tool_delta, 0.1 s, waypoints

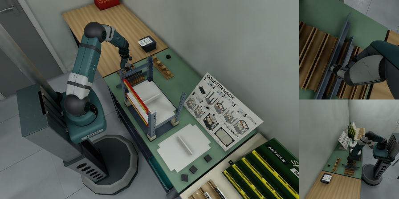R -142 992 920, 59 80 14, -78 60 -18, 0, tips 45 45 119, 20 47 122, 5 40 64. Base. Camera 1908, 0 84 54, 100 0 0

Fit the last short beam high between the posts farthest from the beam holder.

R486512515500487483500t500500500i500501500m500500500 B500500500
